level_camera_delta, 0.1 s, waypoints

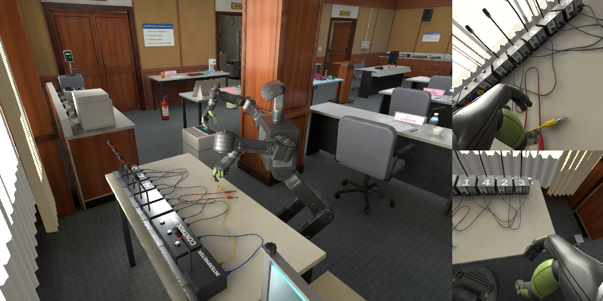R -103 563 1709, 37 87 -33, -93 37 -7, 44, tips 15 17 124, 24 76 125, 7 77 125, -10 41 66, -21 39 60. L -29 748 1307, -2 100 3, 88 0 48, 44, tips 15 -17 124, 24 -77 126, 6 -76 125, -10 -40 66, -21 -39 59. Base. Camera 1642, 0 40 91, 100 0 0

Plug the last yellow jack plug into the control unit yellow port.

R500500500500500500501t500499500m500501500r500500500l500500500 L502544503500499499501t500500500i500500500m500499500l500500499 B500500499
